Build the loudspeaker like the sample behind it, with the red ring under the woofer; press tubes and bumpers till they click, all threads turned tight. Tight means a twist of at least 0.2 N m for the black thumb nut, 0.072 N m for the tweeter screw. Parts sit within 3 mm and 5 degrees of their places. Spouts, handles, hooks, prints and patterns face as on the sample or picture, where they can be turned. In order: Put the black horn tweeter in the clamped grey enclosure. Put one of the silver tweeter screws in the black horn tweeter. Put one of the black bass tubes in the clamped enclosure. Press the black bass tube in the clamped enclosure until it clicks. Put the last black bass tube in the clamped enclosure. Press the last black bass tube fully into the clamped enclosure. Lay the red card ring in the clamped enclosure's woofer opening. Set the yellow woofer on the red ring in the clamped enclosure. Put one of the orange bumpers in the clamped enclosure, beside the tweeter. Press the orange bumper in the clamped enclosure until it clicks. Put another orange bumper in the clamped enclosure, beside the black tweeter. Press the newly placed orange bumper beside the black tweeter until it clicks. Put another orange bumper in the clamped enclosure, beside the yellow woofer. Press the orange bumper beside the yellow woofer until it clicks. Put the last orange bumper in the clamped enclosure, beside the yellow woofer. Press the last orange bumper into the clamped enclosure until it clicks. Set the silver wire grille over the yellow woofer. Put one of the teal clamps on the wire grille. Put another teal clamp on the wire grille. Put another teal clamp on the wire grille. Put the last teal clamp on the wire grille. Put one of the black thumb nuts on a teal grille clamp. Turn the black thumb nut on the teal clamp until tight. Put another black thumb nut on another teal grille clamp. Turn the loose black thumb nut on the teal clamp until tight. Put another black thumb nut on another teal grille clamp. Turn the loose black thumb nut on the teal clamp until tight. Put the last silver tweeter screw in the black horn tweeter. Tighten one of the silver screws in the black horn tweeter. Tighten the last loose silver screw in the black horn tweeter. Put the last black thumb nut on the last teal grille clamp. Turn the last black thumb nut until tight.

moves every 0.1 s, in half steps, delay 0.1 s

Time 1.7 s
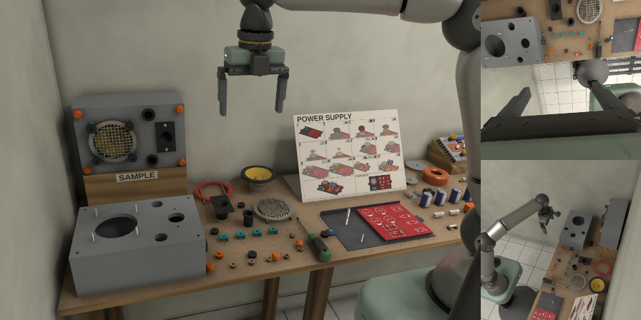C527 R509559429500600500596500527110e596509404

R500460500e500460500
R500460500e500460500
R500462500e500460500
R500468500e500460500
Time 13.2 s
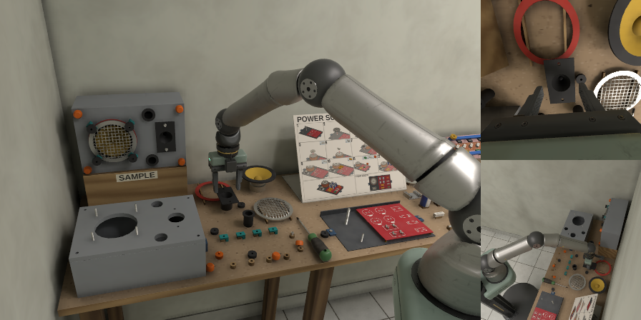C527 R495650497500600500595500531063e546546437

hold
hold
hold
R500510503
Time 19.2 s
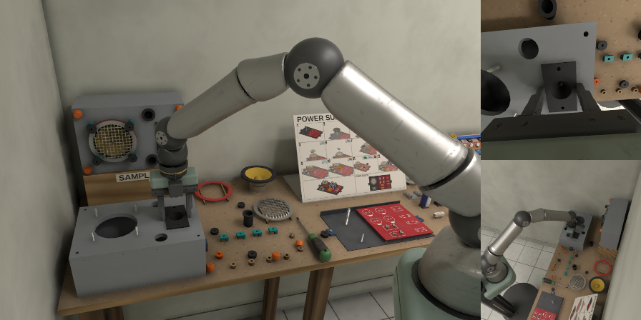C527 R465637440500600500596500528055e534531405

hold
hold
R501498501
R504486502
R513472502500498500500
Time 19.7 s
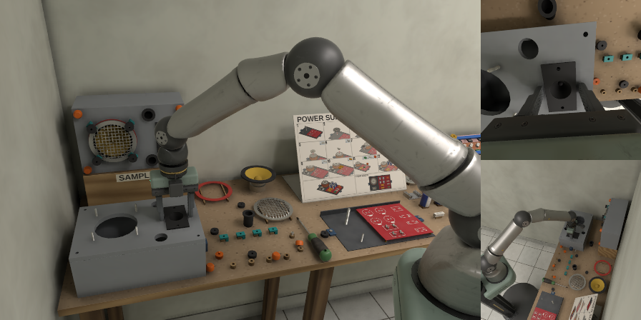C527 R465635440500600500596500528063e535530405

R543468511500490500500
R574470521500486500477
R594484527500486500500
R601500529500488500467
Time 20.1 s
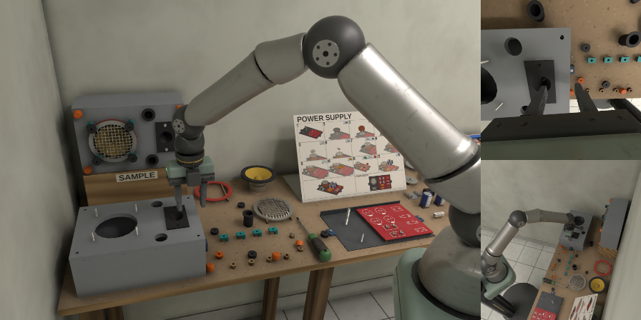C527 R480630444500600500593500536040e544519406

R602512530499488499500
R602518528499490499500
R602522528500492500500
R601526529501490499500
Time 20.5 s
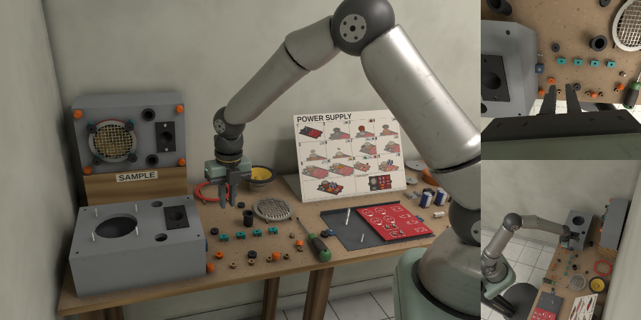C527 R503633450499600500590501544016e555512410

R598532529501490499500
R597536527500492500500
R598538526499490499500
R595544526499490499500
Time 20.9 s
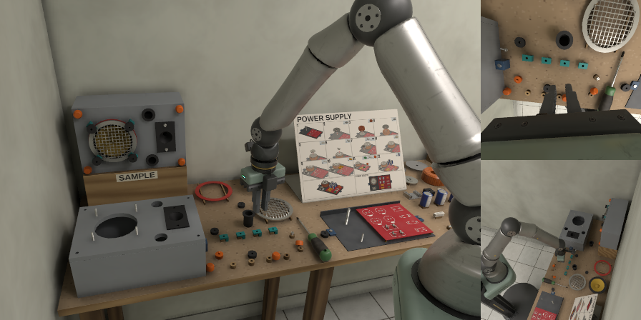C527 R525641456500600500586500551016e563510417

R587550526500490500500
R580554524500490500500
R562554516500490500500
R539552510500492500500
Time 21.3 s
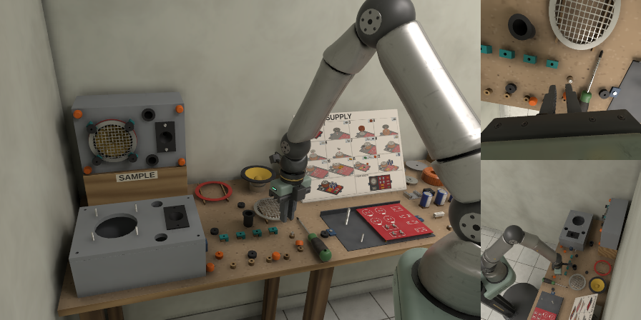C527 R543653461500600500582501557016e568514428

R518538505501496499500
R506524503501498499500
R500512500
hold
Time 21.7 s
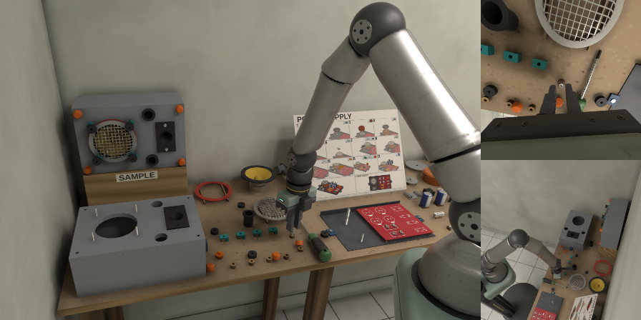C527 R545659462500600500581500559016e567518432

hold
R501508501
R501516501
R500518500
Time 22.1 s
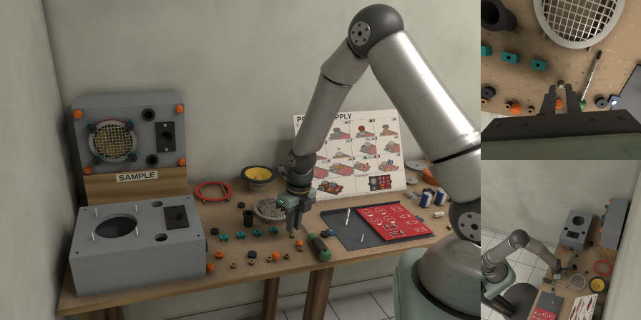C527 R545661462500600500581500559016e566519433

R501514499
hold
R500502500
R500500500500500500484
hold
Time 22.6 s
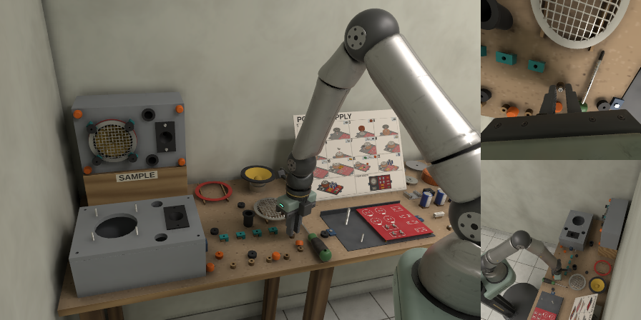C527 R545663462500600500581500559016e565521434

R500500500
hold
hold
hold
hold
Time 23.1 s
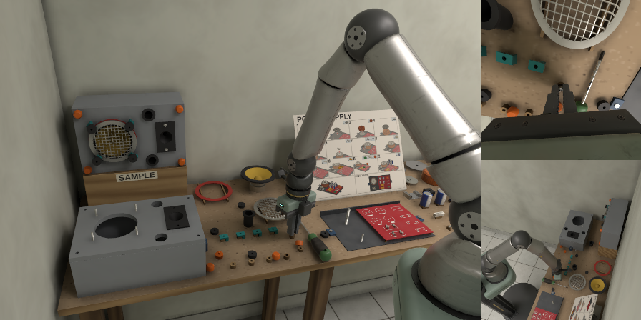C527 R545663462500600500581500559007e565521434

hold
R500486500
R497470500
R480448496500496500500
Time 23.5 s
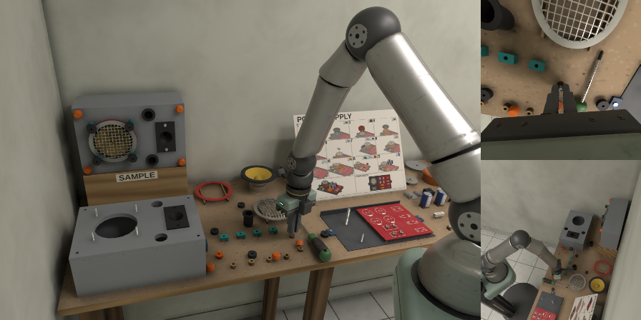C527 R545661462500600500581500559007e566520433

R459434494500490500500
R438432489500488500500
R423438487499488499500e496478466
R414446487500490500500e488488473
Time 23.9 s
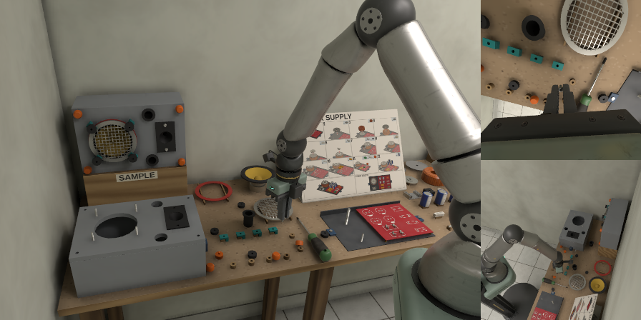C527 R532645460500600500576500566007e567511423

R411450487499490501500e480494472
R409454484500490500500e474502475
R407460485500492500500
R407462485500492500500
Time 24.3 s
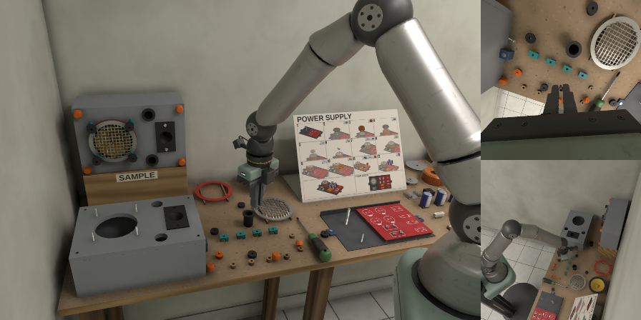C527 R515636457500600500571500570007e563511418

R404464485500492500500
R403468484500492500500
R403474484500492503500
R401478485500490503500
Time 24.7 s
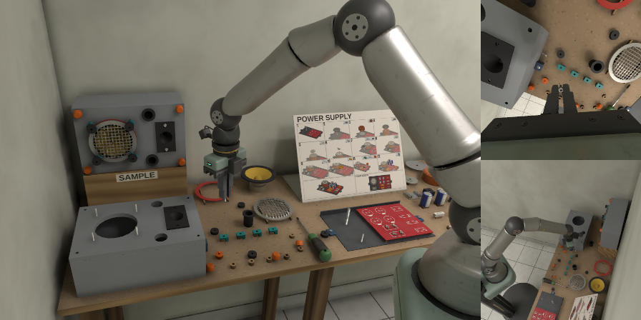C527 R490627453500600500566500575007e553516415

R401480485500490500500
R404490485500490500500
R413502486500488500500
R430516489501488501500
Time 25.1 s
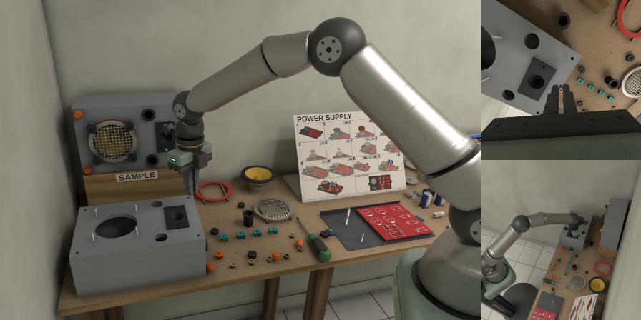C527 R469625450501600500559500580007e542527414

R452528493501490501500
R475526496
R492520500
R500510500
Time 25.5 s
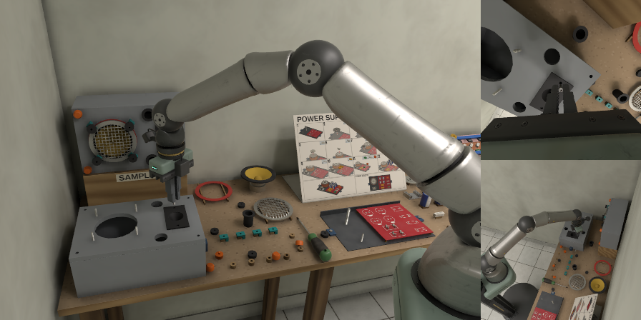C527 R462630449500600500556500583007e537534415

hold
R501500501
hold
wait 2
R500508500
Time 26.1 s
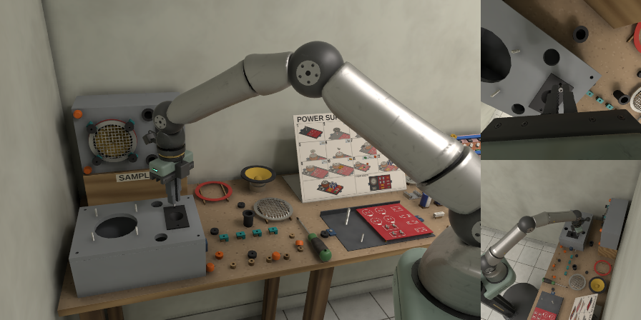C527 R462631449500600500556500583007e537534415

R500514500
R500518500
R500516500
hold
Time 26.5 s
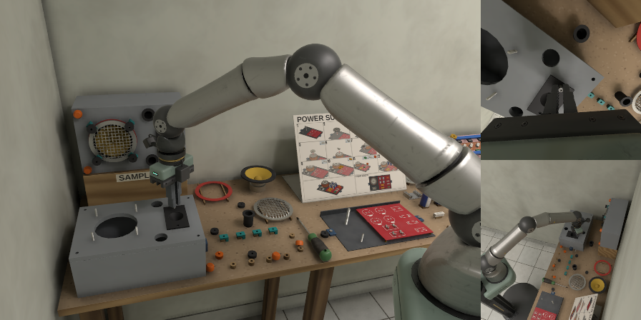C527 R462634449500600500556500583007e536535415

hold
hold
R500500500500500500510
R500500500500500500509
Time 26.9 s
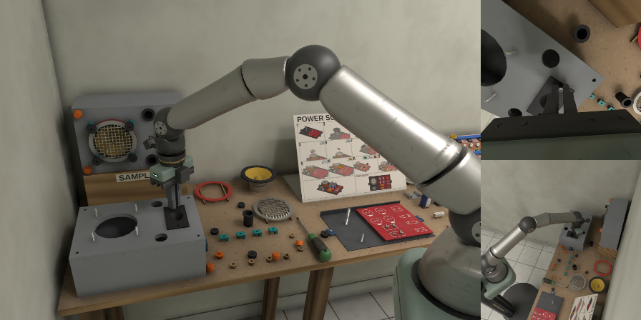C527 R462634449500600500556500583017e536535415

hold
hold
R501494501
R500482503
R494470517500500503515
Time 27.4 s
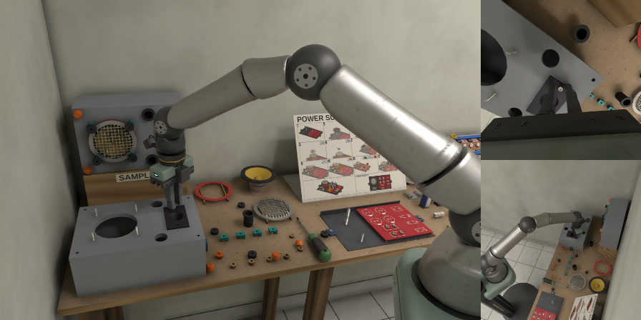C527 R463633450500600500556500583016e536535415

R480462540
R472472564501500501524
R465496577503500503500
R466524575503500503500
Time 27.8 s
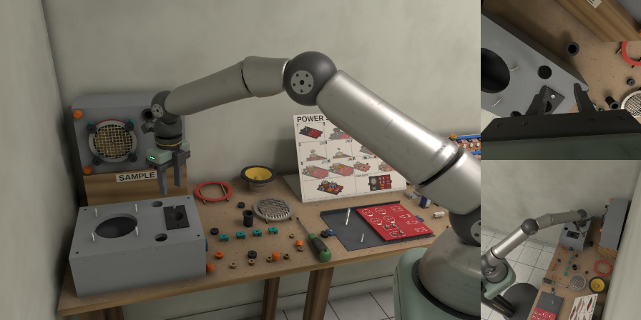C527 R457627462498600501556500583045e534543420

R471554565503500503500
R477572549
R488578531503500503500
R494572517
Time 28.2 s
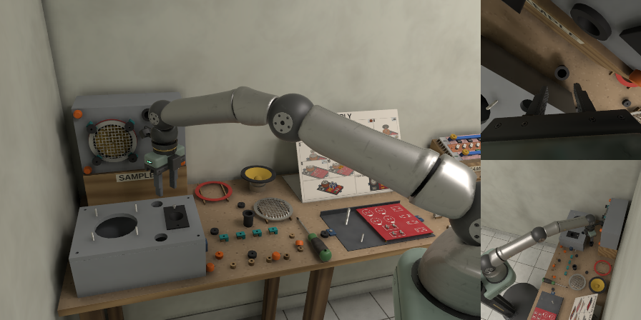C527 R452642474496600503556500583045e530565426

R496560507
R497544503
R500528500
R500514500
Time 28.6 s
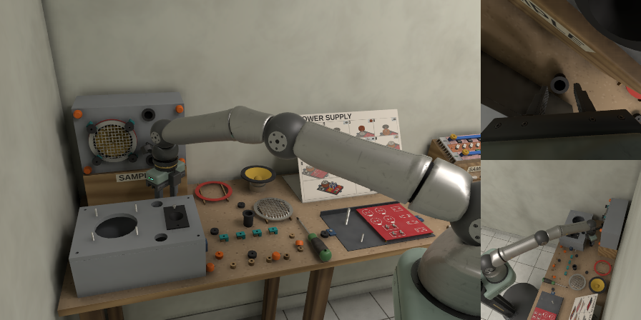C527 R452652474496600503556500583045e529572427

hold
hold
hold
R499510499
R499518496
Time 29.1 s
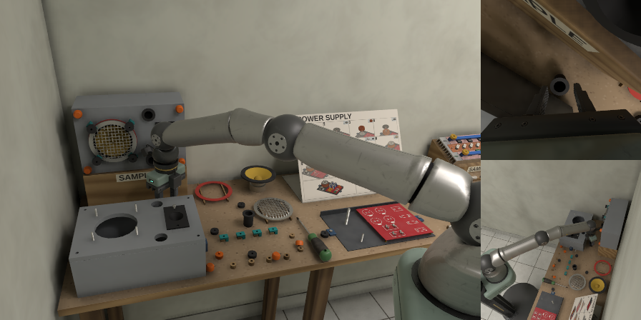C527 R451653474496600503556500583045e529573427

R499518496
R500514500
hold
hold
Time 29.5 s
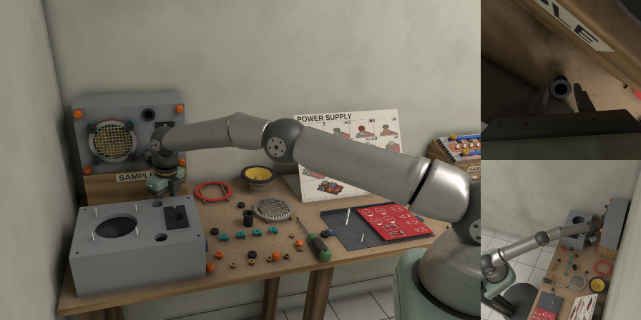C527 R451657474496600503556500583045e529575427

R500500500500500500460
R500500500500500500460
R500500500500500500460
R500500500
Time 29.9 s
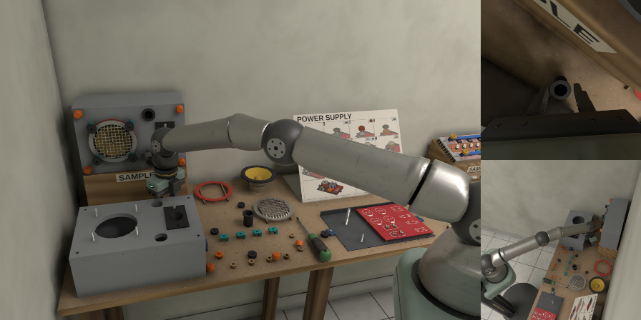C527 R451656474496600503556500583045e529575427

hold
R500500500500500500490
R500500500500500500490
R500500500500500500490
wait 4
R500488500
R500470500
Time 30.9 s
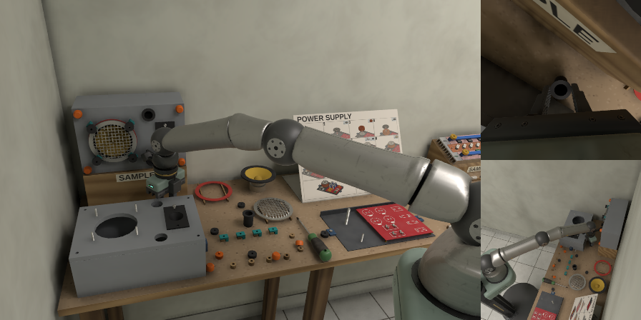C527 R451656474496600503556500583036e529575427

R500440497
R500418497
R499404493
R499402484
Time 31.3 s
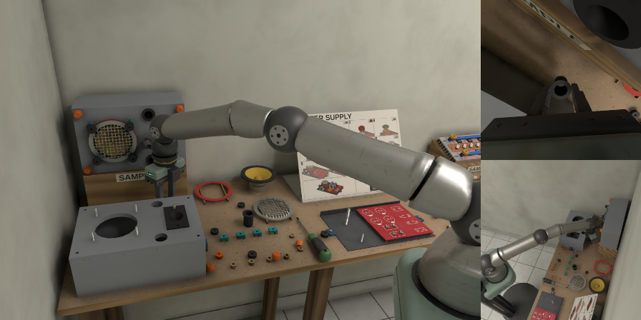C527 R451644474496600503556500583036e530566426

R498404472
R497410459
R495436442
R494468429
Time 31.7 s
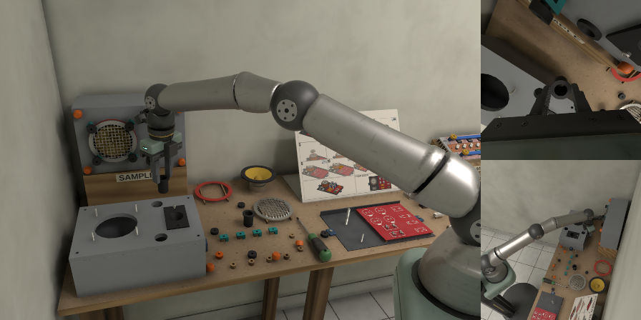C527 R451623468496600503556500583036e531552422

R495504439
R497528459
R498534480
R499522493
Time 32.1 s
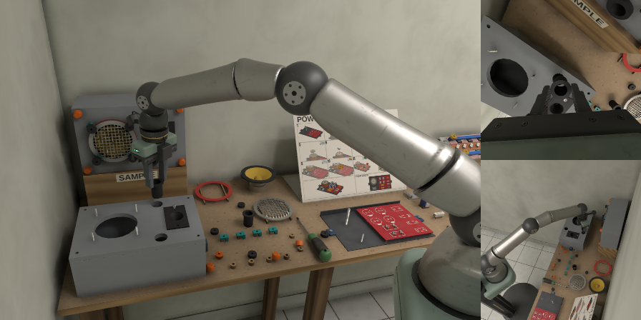C527 R450623454496600503556500583036e532543415

R500510500499500501500
hold
hold
hold
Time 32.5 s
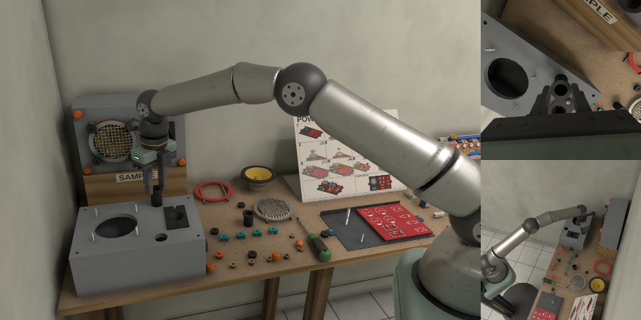C527 R450625454495600503556500583036e532543415

R500506500
R500514500
R500524500
R500530500
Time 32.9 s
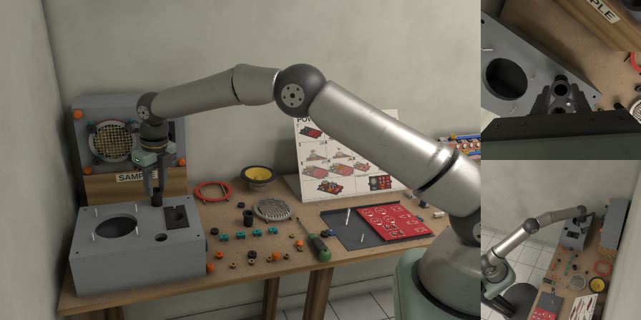C527 R450628454495600503556500583036e531545416

R500534500
R500532500
R500526500
R500516500
